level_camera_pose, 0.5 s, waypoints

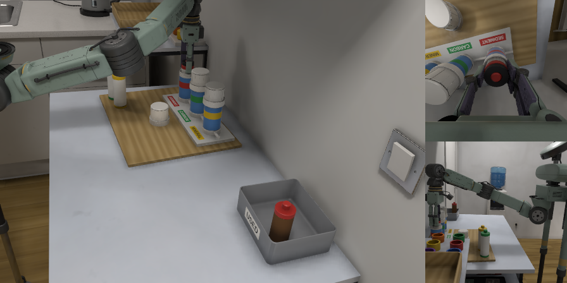R -47 492 1271, 0 100 0, -18 0 98, 42. Base. Camera 652, 4 53 85, 100 -8 0
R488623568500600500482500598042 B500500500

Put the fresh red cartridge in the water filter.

R488623568500600500482500598082
